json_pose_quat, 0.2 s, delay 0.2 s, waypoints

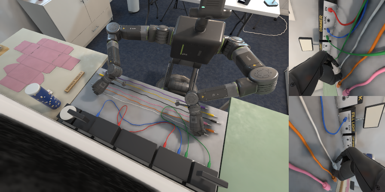R 515 -560 14, -9 -66 -75, 99 -13 0, 11, tips 15 28 124, 15 66 125, 7 43 74, -10 40 66, -21 39 59. L 597 153 15, 7 67 -74, -99 10 0, 12, tips 15 -28 124, 15 -65 126, 6 -44 74, -10 -40 66, -21 -39 59. Base. Camera 870 -75 789, -46 -18 -87, -31 95 -3
{"right": {"position": [0.515, -0.560, 0.014], "rotation": [0.234, 0.701, 0.618, -0.269], "gripper": 0.011, "thumb": [0.015, 0.028, 0.124], "index": [0.015, 0.066, 0.125], "middle": [0.007, 0.043, 0.074], "ring": [-0.010, 0.040, 0.066], "little": [-0.021, 0.039, 0.059]}, "left": {"position": [0.597, 0.153, 0.015], "rotation": [0.268, -0.626, 0.692, 0.239], "gripper": 0.012, "thumb": [0.015, -0.028, 0.124], "index": [0.015, -0.065, 0.126], "middle": [0.006, -0.044, 0.074], "ring": [-0.010, -0.040, 0.066], "little": [-0.021, -0.039, 0.059]}, "base": [0.000, 0.000, 0.000]}

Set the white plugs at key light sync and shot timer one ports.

{"right": {"position": [0.515, -0.562, 0.013], "rotation": [0.234, 0.701, 0.618, -0.268], "gripper": 0.005, "thumb": [0.015, 0.032, 0.124], "index": [0.015, 0.060, 0.125], "little": [-0.021, 0.039, 0.058]}, "left": {"position": [0.596, 0.155, 0.013], "rotation": [0.267, -0.626, 0.692, 0.240], "gripper": 0.006, "thumb": [0.015, -0.032, 0.124], "index": [0.015, -0.060, 0.126]}, "base": [0.001, 0.000, -0.001]}
